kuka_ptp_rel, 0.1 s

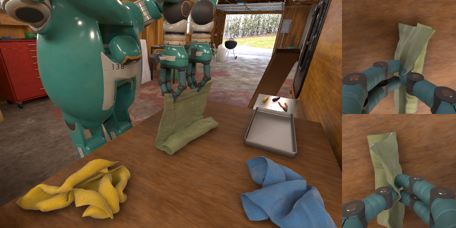R joints 129 39 -119 111 118 -50 -93, 376 -47 955, -1 -1 -100, -98 18 1, 0, tips 0 -5 146, 12 3 147, -12 3 147. L joints 121 48 -112 111 -71 58 65, 399 85 959, 1 0 -100, 98 -18 1, 0, tips 0 6 146, 12 -4 147, -12 -3 147. Torso joints 483. Base. Camera 655 -511 1138, -47 78 -41, 85 53 3

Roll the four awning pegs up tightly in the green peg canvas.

R: PTP_REL {A1 -0.28, A2 0.11, A3 0.08, A4 -1.03, A5 0.33, A6 -0.52, A7 -1.04}
L: PTP_REL {A1 -0.13, A2 -0.32, A3 0.23, A4 -1.27, A5 0.49, A6 0.44, A7 -0.92}
